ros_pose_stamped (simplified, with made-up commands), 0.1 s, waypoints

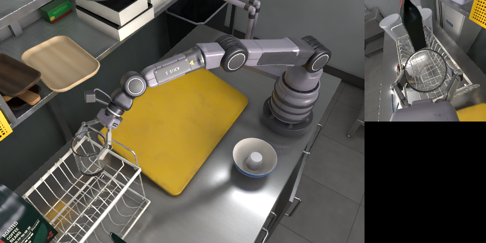R 674 -394 361, 81 -21 -54, -26 -97 -1, 82. Camera 943 42 1034, -54 -31 -78, -50 87 0
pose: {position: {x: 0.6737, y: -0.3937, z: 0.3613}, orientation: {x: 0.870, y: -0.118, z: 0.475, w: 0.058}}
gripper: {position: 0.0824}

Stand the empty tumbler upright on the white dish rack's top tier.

pose: {position: {x: 0.6739, y: -0.3931, z: 0.3491}, orientation: {x: 0.870, y: -0.117, z: 0.476, w: 0.058}}
gripper: {position: 0.0728}
